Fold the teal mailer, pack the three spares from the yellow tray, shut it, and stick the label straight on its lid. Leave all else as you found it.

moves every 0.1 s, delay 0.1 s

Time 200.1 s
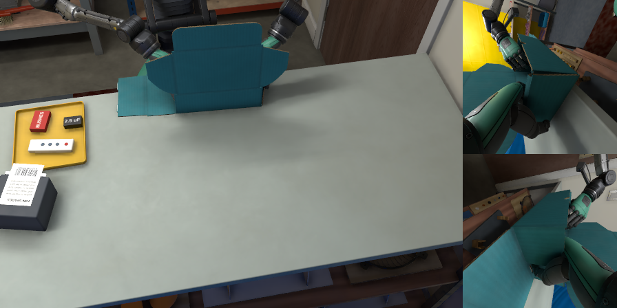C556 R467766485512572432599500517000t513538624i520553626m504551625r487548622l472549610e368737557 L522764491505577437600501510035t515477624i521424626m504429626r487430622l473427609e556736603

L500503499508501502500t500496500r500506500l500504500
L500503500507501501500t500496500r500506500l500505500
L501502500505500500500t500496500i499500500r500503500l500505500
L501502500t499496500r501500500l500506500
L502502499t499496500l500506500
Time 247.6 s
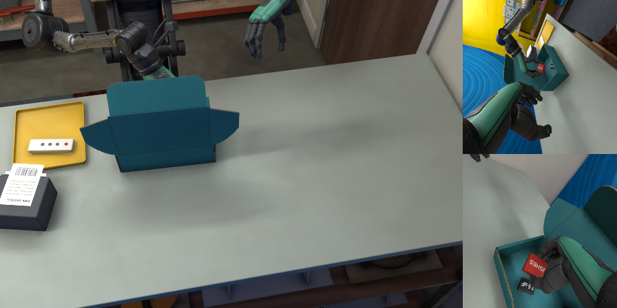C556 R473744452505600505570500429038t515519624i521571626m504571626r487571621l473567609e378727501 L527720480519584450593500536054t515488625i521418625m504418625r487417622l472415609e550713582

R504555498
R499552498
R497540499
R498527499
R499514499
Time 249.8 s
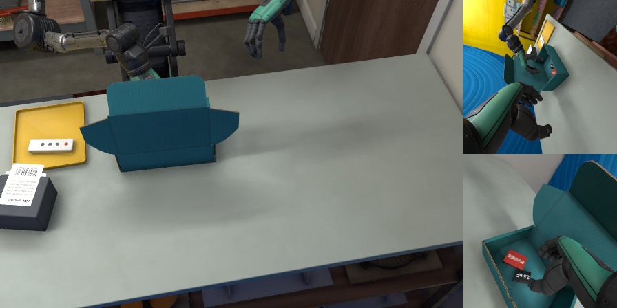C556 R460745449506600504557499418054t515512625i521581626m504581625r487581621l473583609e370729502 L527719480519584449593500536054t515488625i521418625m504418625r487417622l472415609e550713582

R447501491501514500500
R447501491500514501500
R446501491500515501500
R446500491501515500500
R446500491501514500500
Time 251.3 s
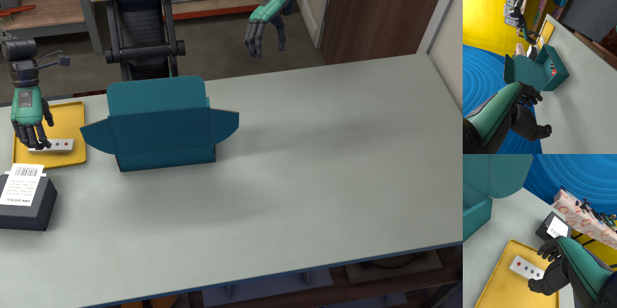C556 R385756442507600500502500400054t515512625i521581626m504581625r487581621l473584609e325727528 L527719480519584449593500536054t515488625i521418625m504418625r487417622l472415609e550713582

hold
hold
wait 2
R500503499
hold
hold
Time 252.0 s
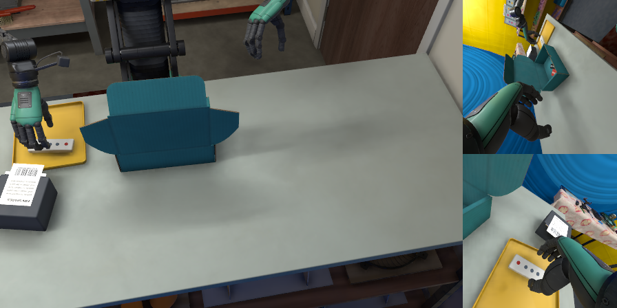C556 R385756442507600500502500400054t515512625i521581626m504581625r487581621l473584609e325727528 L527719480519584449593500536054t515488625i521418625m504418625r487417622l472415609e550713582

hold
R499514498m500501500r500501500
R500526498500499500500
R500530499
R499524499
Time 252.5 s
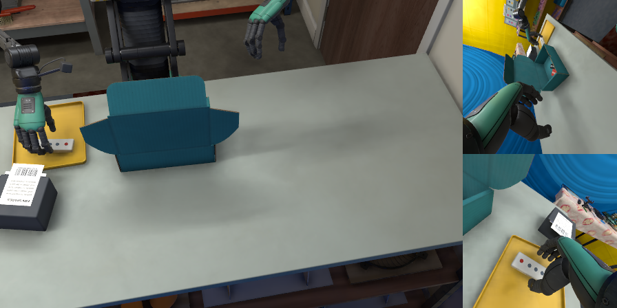C556 R386762442507600500503500400054t515512625i521581626m504582625r487582621l473584609e325729529 L527720480519584449593500536054t515488625i521418625m504418625r487417622l472415609e550713582

R499515499
hold
hold
Rt500503500i500497500m500497500r500497500l500497500
Rt500505500i500495500m500495500r500495500l500495500
Rm500495500
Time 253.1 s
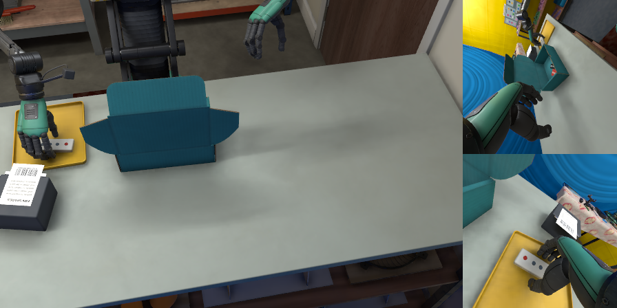C556 R386767442507600500503500400052t515513625i521580626m504581625r487581621l473582609e326730531 L527720480519584449593500536054t515488625i521418625m504418625r487417622l472415609e550713582

Rt500505500i500494500m500495500r500495500l500495500
Rt500504500i500494500m500495500r500495500l500495500
Rt500504500i500494500m500495500r500495500l500495500
Rt500504500i500493500m500495500r500495500l500495500
Rt500505500i500493500m500495500r500495500l500495500
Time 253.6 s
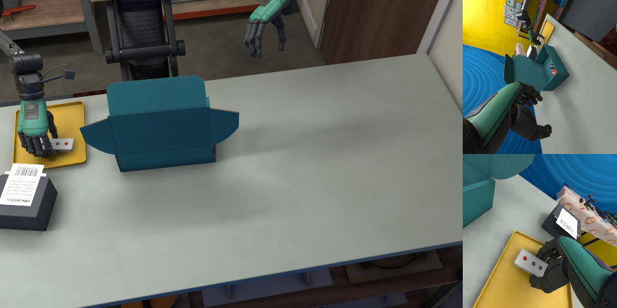C556 R386767442507600500503500400038t515519625i521572626m504573625r487573621l473574609e326730531 L527720480519584449593500536054t515488625i521418625m504418625r487417622l472415609e550713582

Rt500500499i500498500m500495500r500495500l500495500
Rt500502499i500496499m500499500r500495500l500495500
Rt500508498i500495498r501500500l499495500
Rt500514498i500493498m500500499r501500500
Rt501516497i500493498m500499499
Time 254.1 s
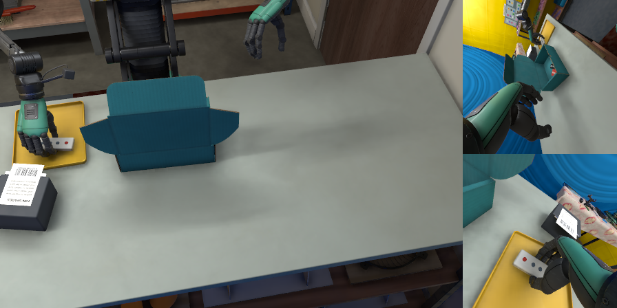C556 R386767442507600500503500400036t515518624i521568626m504570625r488569622l472567609e326730531 L527720480519584449593500536054t515488625i521418625m504418625r487417622l472415609e550713582

Rt501515498m500498499r500499500l500499500
Rt501514498i499492498
Rt501513498
Rr500498499
hold
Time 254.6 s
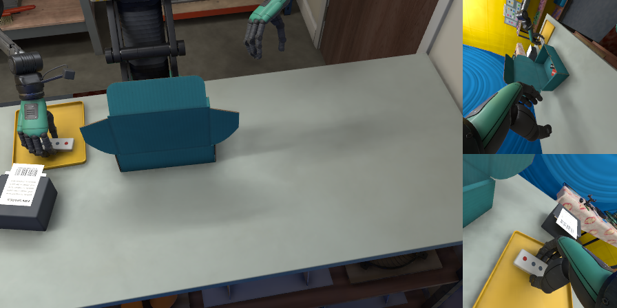C556 R386767442507600500503500400034t515520624i521569626m504570625r488570622l472565609e326730531 L527720480519584449593500536054t515488625i521418625m504418625r487417622l472415609e550713582

hold
R500485499500499500500t500512498r500499500
R503470499500497500500t500511498
R512465499500492500500t500510499i500493499
R522471500500486500500
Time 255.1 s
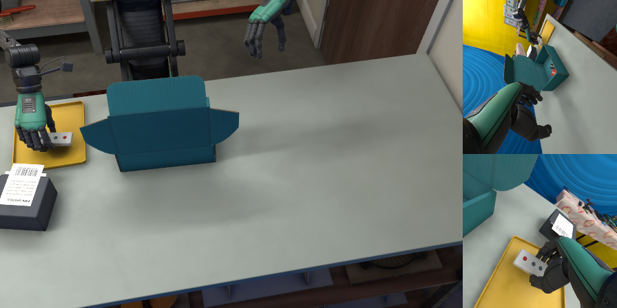C556 R387759442507600500505500400035t515520624i521569626m504570625r488570622l472565609e325729529 L527719480519584449593500536054t515488625i521418625m504418625r487417622l472415609e550713582

R528476501500482500500t500509499
R529479501501481500500
R529482501501481500500t500509498m501499500
R529482501500481499500
R531486501500481499500
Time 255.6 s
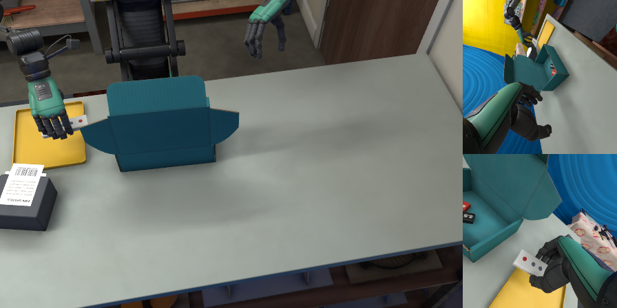C556 R401746443506600502536500407035t515520625i521569626m504570625r488570622l472565609e330727521 L527720480519584450593500536054t515488625i521418625m504418625r487417622l472415609e550713582

R532488501500482499500i500494499
R536493502501482500500
R539497502501481500500
R542501502500481500500
R543502502500481499500
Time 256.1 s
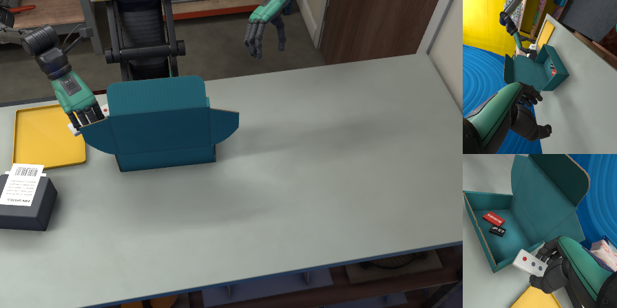C556 R420741444505600505565500424035t515520624i521569626m504570625r488570622l472565609e340726511 L527720480519584450593500536054t515488625i521418625m504418625r487417622l472415609e550713582

R543503502500482499500
R543504502500482499500
R542507502500482500500
R540512502500483500500
R526528500500488500500
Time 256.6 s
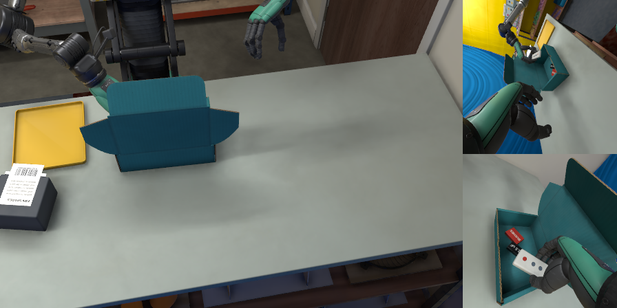C556 R443743446503600506586500449035t515520624i521569626m504570625r488570622l472565609e355726503 L527719480519584450593500536054t515488625i521418625m504418625r487417622l472415609e550713582

R511544499
R501552499500499499500
R499547499
R499535499
R499523499
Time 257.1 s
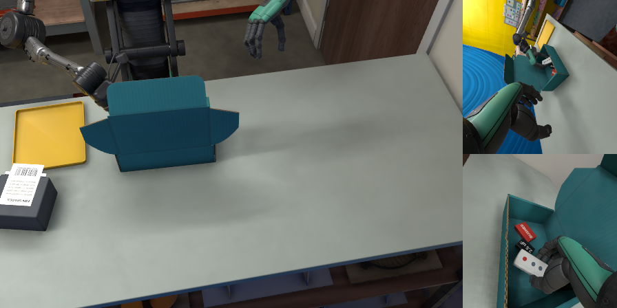C556 R448763446503600507590500456035t515520624i521569626m504570625r488570622l472565609e361731505 L527719480519584450593500536054t515488625i521418625m504418625r487417622l472415609e550713582

R499512499
hold
hold
hold
hold
Rt500504500i500497500r500499500 L496502492498503500500t500498500i500501500r500503500l500503500
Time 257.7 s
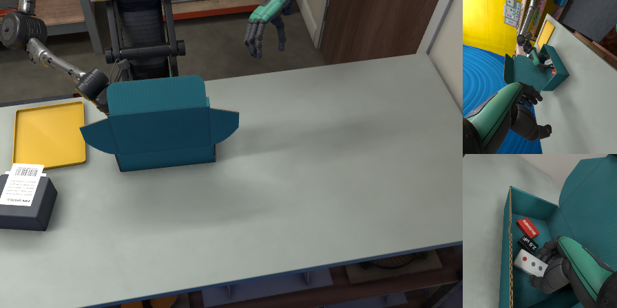C556 R448767446504600506590499456035t515520624i521569626m505570625r488570622l472565609e361732507 L527719480519584449593500536054t515488625i521418625m504418625r487417622l472415609e550713582

R499501498t501500500i500499500m500499500r500499500 L494503487497506500500t501489499i500506500m500503500
Rt500499500i500501500m500501500r500501500l500501500 L493504483496508500500t500497500i500502500m500501500
R499499498t500499500i500502500m500502500r500502500l500502500 L494504483496509500500t501488498i500507499m500504499
R499490499t500498500i500503500m500503500r500503500l500503500 L494504484496509501500t499504500i500499500m500501500
R500477499t500497500i500503500m500504500r500504500l500504500 L493504484495508501500
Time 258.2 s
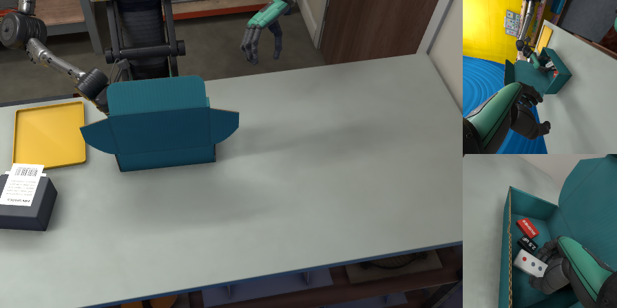C556 R448766446504600506590500456039t516518625i521571626m504572625r488571622l472567609e361732507 L525721474513581443597502525041t516479624i521424625m504421625r487420622l472418609e550714578

R500463499t500497500i500507499m500505500r500506500l500509500 L493504484495508500500
R498454499499499501500t500501500i500503499m500502500r500503500l500509500e502483486 L494505485496508500500
R490457499496496501500t500498500i500506499m500505500r500505500l500511500e495483488 L494505485496508500500
R483467501492493502500 L494505484496508501500t500501500
R477480503488490503500i500503500 L494504484496508501500
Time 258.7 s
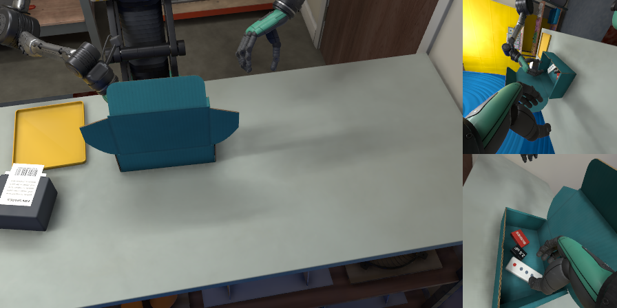C556 R446746446502600502591499459047t515515625i521578625m504577625r488578622l472579609e359726502 L522723467503576435599504510049t515485624i521421625m504421625r487420622l472418609e548717572

R474487504486488504500t500499500 L494504485496508500500
R473492504486487504500 L495505485496508500500
R473492503486488503500 L495505485495508500500
R473492502486488503500 L495504484495508500500
R474492502486487503500 L494505485496508500500
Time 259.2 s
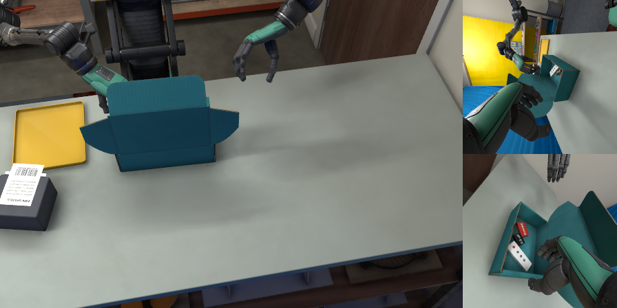C556 R433739448498597476598497479051t515514625i521580625m504580625r488579622l472581609e346724505 L519724460493571430600505495049t515485624i521421625m504421625r487420622l472418609e545720565

R476493500487487502500 L495505485496508501500
R478494497487487501500 L495505485496508500500
R481494494487486499500 L495505484496508500500
R483495491488486498500 L495505484496507500500
R485496489489486497500 L495505485496507500500
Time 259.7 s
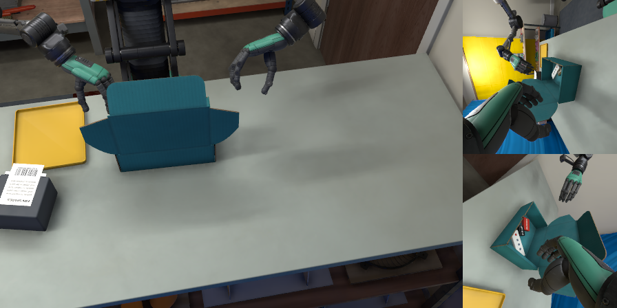C556 R422734447505588453600497503051t515514625i521580625m504580625r488579622l472581609e333721512 L515726453482565426598505480049t515486624i521421625m504421625r487420622l472418609e541722557

R487496487489485496500 L495505485496508500500
R489497486489484496500 L495505484496508501500
R489498485489485496500 L495505484496508501500
R489497485489485496500 L495505484496508501500
R489497485489485496500 L495504483495508500500
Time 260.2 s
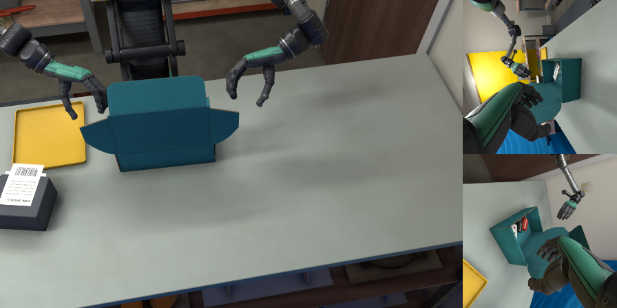C556 R417731440524576440595494530051t515514625i521580625m504580625r488579622l472581609e328720516 L512727446471559425594504466049t515486624i521421625m504421625r487420622l472418609e537723548

R490497485489484495500 L496504483495507501500
R490498484489485495500 L497504482496507502500
R491499483489485496500 L497505481497508502500
R494500480489484496500 L496504480496508502500
R500501475490484495500 L493504481497507502500
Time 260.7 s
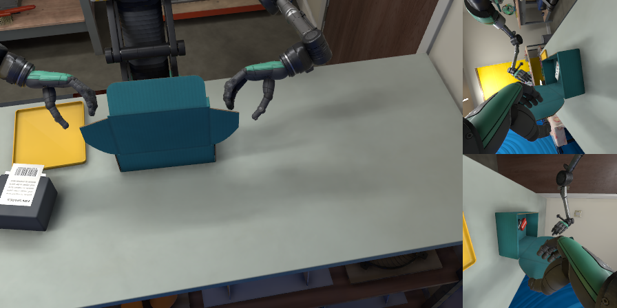C556 R413728433546561436583496556051t515514625i521580625m504580625r488579622l472581609e330722516 L510729438458553426588503453049t515486624i521421625m504421625r487420622l472418609e531720537

R507503472492485494500 L491503482497505501500
R518505473494487495500 L489503485498503500500
R524505478496490497500 L488503488500502500500
R518504487 L492502493
R506503494500499500500
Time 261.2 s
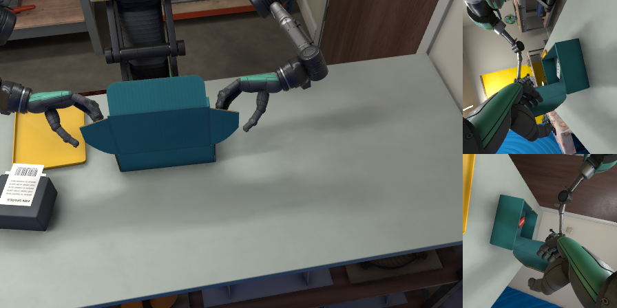C556 R421728422565549443567497574051t515514625i521580625m504580625r488579622l472581609e345722505 L504729431452549428584503446049t515486624i521421625m504421625r487420622l472418609e525715528

R499502498
hold
L499502498500500500500
hold
R499503496
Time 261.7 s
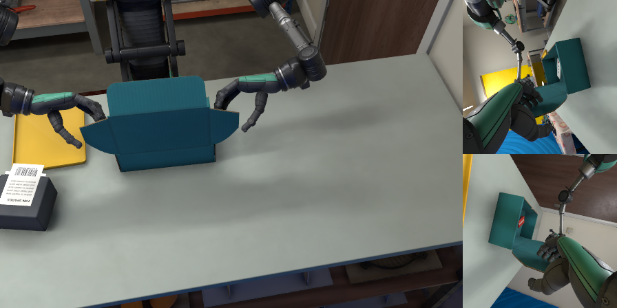C556 R422728421565549443567497574051t515514625i521580625m504580625r488579622l472581609e346721503 L504729431452549427584503446049t515486624i521421625m504421625r487420622l472418609e525715527

R498503496
hold
hold
hold
R506503499500501500500t500506500i500495500m500495500r500495500l500495500 L492504498500499500500t500495500i500505500m500505500r500505500l500507500
R513504500500503499500 L485506497501498500500
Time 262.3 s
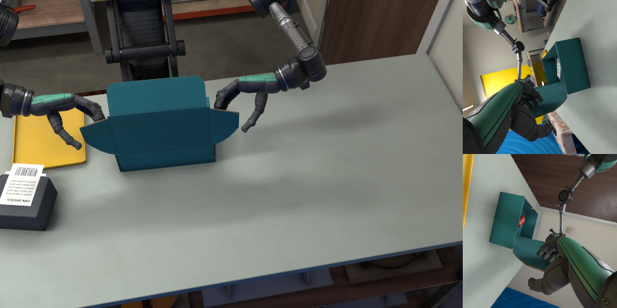C556 R421728421565550443567497574051t515514625i521580625m504580625r488579622l472581609e347721503 L504729431452549427584503446049t515486624i521421625m504421625r487420622l472418609e525715527

R514505501500506500500i500495500m500495500r500495500l500495500 L484506498501495500500i500505500m500505500r500505500l500507500
R509503502500508500500t500505500i500495500m500495500r500495500l500495500 L488503500500492500500t500496500i500505500m500505500r500498500l500506500
R505502504500510501500t500505500i500495500m500495500r500494500l500495500 L492503502500490500500t500496500i500505500m500505500l500506500
R503502505500512500500t499500500i500495500m500495500r500500499l500495500 L494502504500488499500t500501500i500505500m500505500l500506500
R502503506500513501500i500495500m500495500r500501500l500495500e484504513 L493502505500487499500i500505500m500502500l500505500
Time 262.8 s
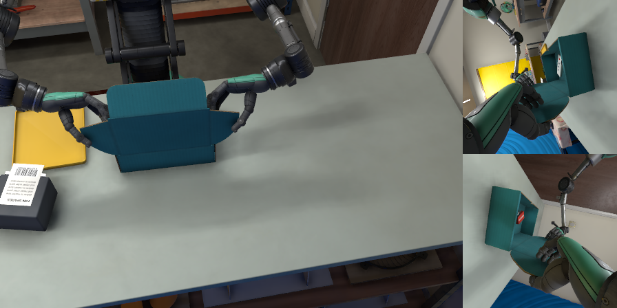C556 R426729422558550436575497566038t516519625i521572625m504572625r488573622l473573609e345724506 L499731431460550423590503456037t515481624i521429625m504429625r487423622l472429609e525722533

R503504507500514501500i500495500m500495500l500495500e483503512 L492503506500486499500i500505500m500499500l500505500
R504503508500515501500i500495500m499498500r500501500l500495500 L491502506500486499500i500505500l500504500e512513531
R506502509500515500500i500495500m499500500l500495500 L489502507500486499500t501498500i500505500l500500501
R508501511500514500500t501503500i500495500l500495500 L486502508500486500500t501498500i500505500
R510502512500514500500i500495500m500501500l500495500 L484502508500486500500t500498500i500505500l500498500
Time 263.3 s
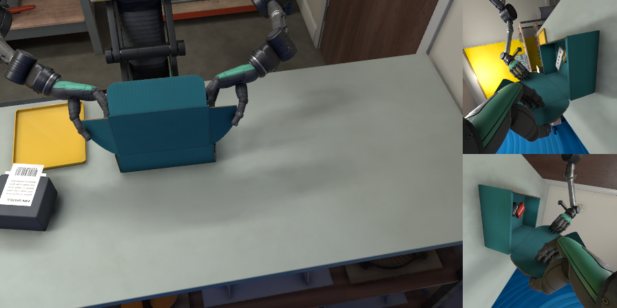C556 R428729426539550423589498545036t515514625i521564625m504567626r488574622l473566609e338726513 L497731435481550416598501479039t515487624i521436626m504429625r487422622l473435609e529729545

R511502512500512501500t500503500i500494500l500495500 L483502507501487499500t500497500i500506500
R512501509500510501500i500494500l500495500 L482502505501489499500t500497500i500506500
R512502506500508501500i500494500l500495500 L483502502500492500500i500506500
R511502504500506500500i500494500l500495500 L485502500500495500500i500506500
R509502502t500505500i500496500m500499500l500498500 L488502498500497500500t500493500i500502499m500501500r500501500
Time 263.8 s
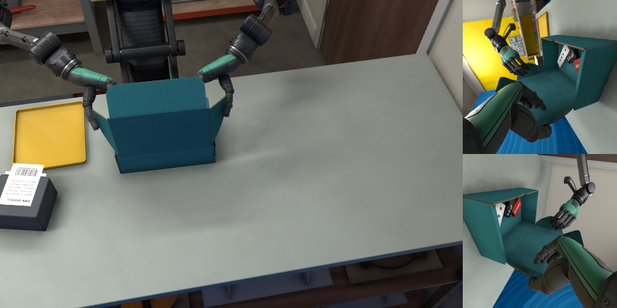C556 R433729432523551417597499526033t515514625i521556626m504568626r488574621l473558609e337728515 L491731439499551414600501500037t515489624i521445626m504429625r487422622l473433609e530733552

R506502500500501500500t500512498i499497498m500497499l500501500 L491502498t501486499i500504497m500503499
R503502498t501518497i499495497m500496499r500499500 L494503497t501480498i499506497m500504499r500502500
Rt501520496i499494496m500495498r500498500 Lt501482497i499505497m500504499r500502500
Ri500496498 L498502498t501484497i499506498m500506499r500502500
Rt501513497i500495499m500495499r500498500l500497500 Lt501488497i500506499m500506499r500502500
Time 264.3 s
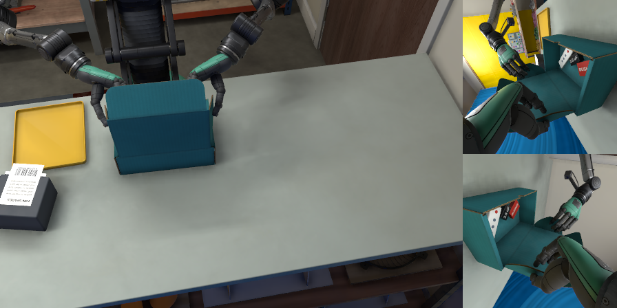C556 R436729433521550416597499523015t516526623i520548623m504564624r488573621l473557609e339729515 L487731439502550414600501503017t515475623i520453623m504432624r487423622l473433609e529734552

Ri500496500r500498500 Lr500502500
Rt500509498i500495499m500496500l500496500 Lt500492498i500505499m500504500r500502500
R500503499499500500500t500510498i499494499m500497500r500498500l500497500 L498502498499500500500t500491498i499506498m500503500r500502500
R501508502492500499500t500511497i499494498m500497500l500497500 L494506502493500499500t501490498m500503500r500502500
R502513507485500498500t500512497i499493497m500497500r500498500l500496500 L490512506485500497500t501488497i499506497m500503500r500502500
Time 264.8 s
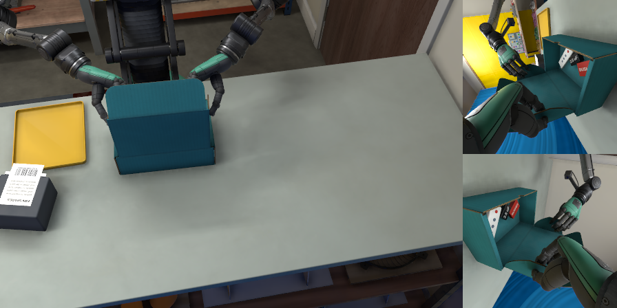C556 R436729433520550416597499523006t516531623i521546624m504558624r488570621l472554609e339729515 L487731439502550413600501502007t516470623i520456623m504440624r487426622l473433609e529734552

R502517512482500498500t501513497i499492497m500496500l500496500 L489516509481500496500t501487497r500502500
R502520514481500498500r500498500 L489518511481500496500m500502500r500502500
R500525515482500498500t501514496 L491522513482500496500r500502499
R498529516483500499500i500491496m500498500 L493527515484500496500i501508497m500501500r500502499
R495532515488500501500r500498500 L497530515489499496500
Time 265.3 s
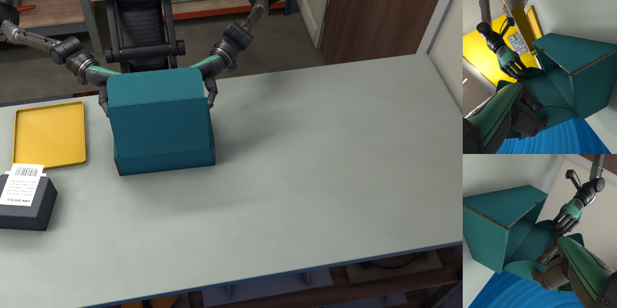C556 R437734439521522405597503522003t515532623i519546624m504554624r488568621l472549610e336736527 L483736445504522403600497503005t515469623i519455624m504443624r487429621l473433609e527741567

R495531512493501502500i501490496 L499529512494499497500t502489497i500509496r500501500
R496521507 L499520506497499498500
L498511501i496509496
Rr500499500 L497504498
R500505498 Lt502487497m500502500
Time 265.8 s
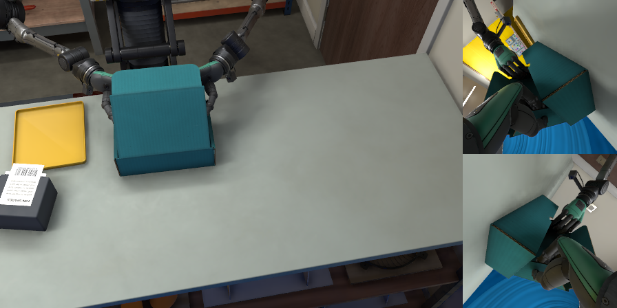C556 R435743445519510402598507520002t515532623i521546624m504552624r488566621l473549609e336741538 L484745450507510401600493506005t515469623i522455624m504443624r487431621l473433609e526742577

Lt504487497
hold
Rt501511497i499493497r500499500
R499505498t500504499i499498499
Rt500499500i500501500m500501500r500501500l500501500
